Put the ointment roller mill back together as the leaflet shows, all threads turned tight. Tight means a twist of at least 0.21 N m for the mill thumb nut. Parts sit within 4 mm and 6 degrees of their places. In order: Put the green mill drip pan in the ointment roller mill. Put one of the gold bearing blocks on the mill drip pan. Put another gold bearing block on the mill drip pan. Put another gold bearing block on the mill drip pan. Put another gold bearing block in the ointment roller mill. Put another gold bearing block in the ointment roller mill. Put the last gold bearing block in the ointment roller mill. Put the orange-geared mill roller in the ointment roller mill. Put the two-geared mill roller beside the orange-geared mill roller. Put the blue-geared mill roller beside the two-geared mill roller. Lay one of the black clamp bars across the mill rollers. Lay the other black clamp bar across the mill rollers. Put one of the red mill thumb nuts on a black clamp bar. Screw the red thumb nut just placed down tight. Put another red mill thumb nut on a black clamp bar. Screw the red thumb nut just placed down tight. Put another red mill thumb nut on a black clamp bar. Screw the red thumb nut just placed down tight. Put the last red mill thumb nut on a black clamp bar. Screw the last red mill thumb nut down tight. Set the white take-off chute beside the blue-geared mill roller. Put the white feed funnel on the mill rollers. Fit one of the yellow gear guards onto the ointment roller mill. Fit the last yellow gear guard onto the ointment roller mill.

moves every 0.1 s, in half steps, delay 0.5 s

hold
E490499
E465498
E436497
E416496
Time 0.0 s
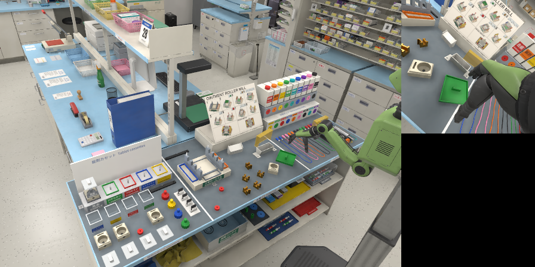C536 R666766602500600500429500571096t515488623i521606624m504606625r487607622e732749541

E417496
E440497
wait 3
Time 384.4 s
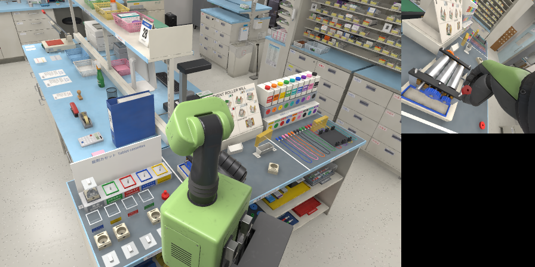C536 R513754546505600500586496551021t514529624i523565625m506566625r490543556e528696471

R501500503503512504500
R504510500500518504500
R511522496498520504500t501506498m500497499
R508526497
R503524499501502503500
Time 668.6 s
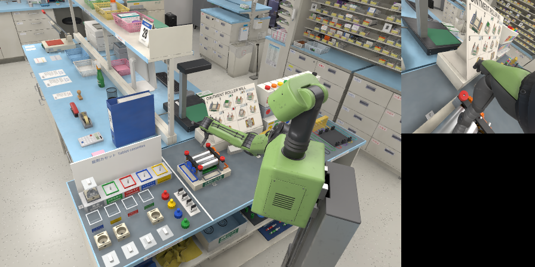C536 R526757597489599509551497586096t515464607i521630607m504629609r487629606e574704520

R574490535524526515500i500496502m500496502r500496502
R578498535524526515500t500504502i500498501
R581504535524526515500t500500501i500497502
R587508534523526517500t500506501i500492503m500495501
R593510532523528517500t500499499i501500500m500500501
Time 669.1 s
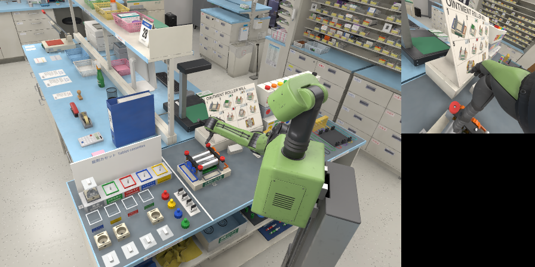C536 R536754602486596523562491578096t515477617i521614619m504616620r488617616e582703522

R593510526521526515500t500501500i500502499m500501500
R583508522518524513500t500498500
R568506516514520511500
R550502510511514508500
R529500504506508505500
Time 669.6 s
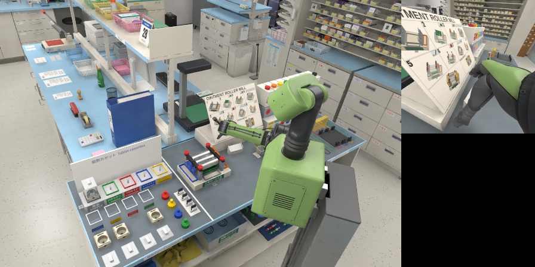C536 R557754612481586547581487558096t515483620i521608623m504610622r488613618e596700524

R512498501503504502500
R503498500
hold
hold
hold
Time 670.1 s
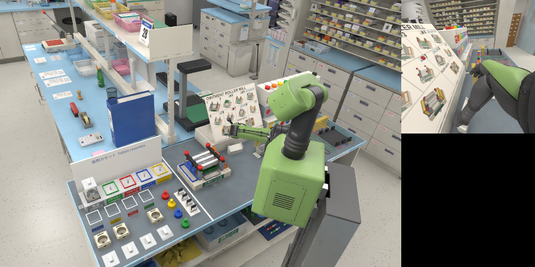C536 R576756618482577562591489540096t515482620i521611621m504613622r488613618e605696524

R500510500e500510500
R498526499e500526500
R498542499e500540500
R498552499e498548499
R500556500e497550498
R500552500e498548499
R498548499e498546499
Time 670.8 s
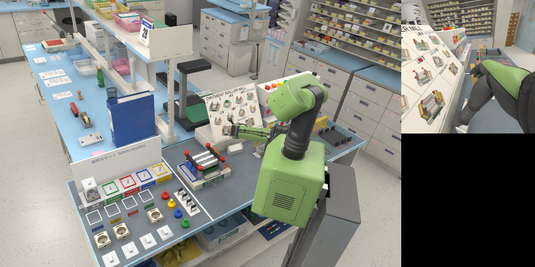C536 R577756618482576562591489540096t515482620i521611621m504613622r488613618e605697524

R498544499e500544500
R499536502e503540502
R499520502e503526502
hold
hold
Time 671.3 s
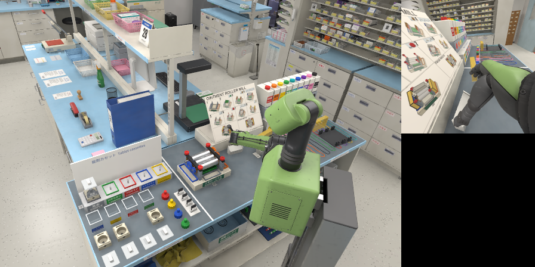C536 R577769618481577562591490540096t515482620i521611621m504613622r488613618e605709524

hold
R501500498
hold
R501508498
R503518500498498503500
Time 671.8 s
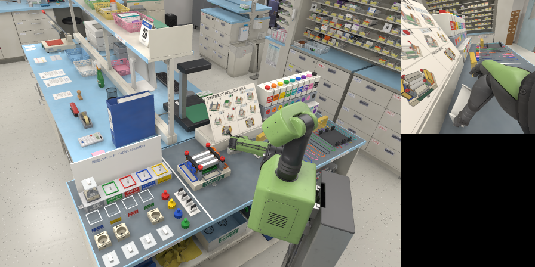C536 R576777618482576562591489540096t515482620i521611621m504613622r488613618e605717525

R503532502495498504500
R502542507492498504500
R498544513491498506500
R494540518491498506500
R493528517492498504500
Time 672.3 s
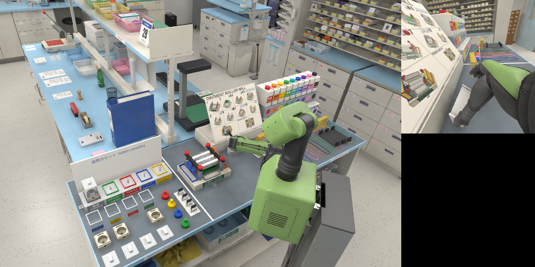C536 R577778618481576562591490540096t515482620i521611621m504613622r488613618e605718524

R493518510495498504500
R496508505498498503500
hold
R502500501
R500500500t500501500i500499500r500501500
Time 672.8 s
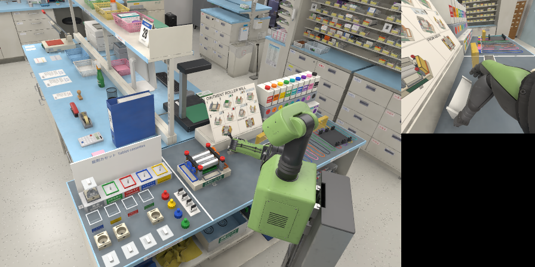C536 R576788621476580555590498543096t515482620i521611621m504613622r488613618e595722524

Rt500509504i500491504m500491503r500492504
Rt500511505i500489505m500488504r500489504
Ri500490504m500489503r500489503
Rt500496498i500492501m500492501r500493501
Rt500498499i500497501m500499500r500494500
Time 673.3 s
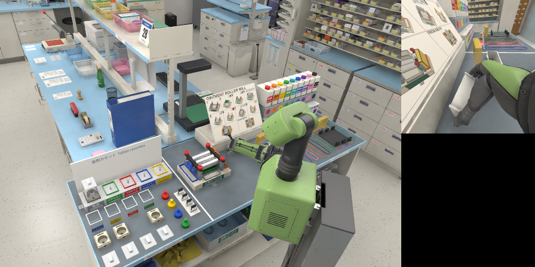C536 R575790622474580553590500544096t515482620i521611621m504613622r488613618e593722524

Rt500510502i500496501m500499500r500495500
Rt500522505i500495502m500497500
Rt501525505i500489502m500495500
Rt500521504i500488503m500493501
Rt500523504i500482502m500488500r500496500
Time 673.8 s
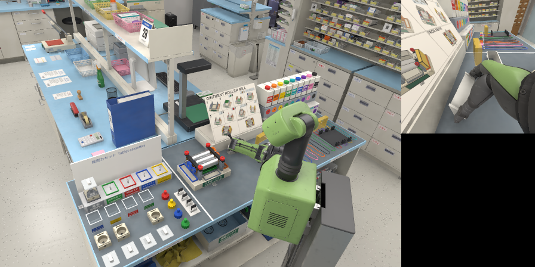C536 R575790622474580554590500544096t515487623i521602625m504601625r488601622e593722524

hold
Rm500489500
Ri499486502
R501494498
R501482498e503482500
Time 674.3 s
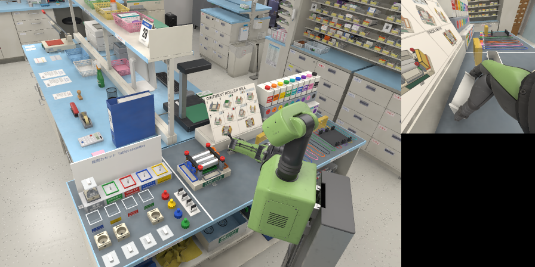C536 R575790622474580554590500544096t515490624i521603625m504602625r488597622e593722524

R501464498e500464500
R501448498e502452501
R502440497e507452500
R501438498e509452502
R501446498e504454501
R500452500e500454500
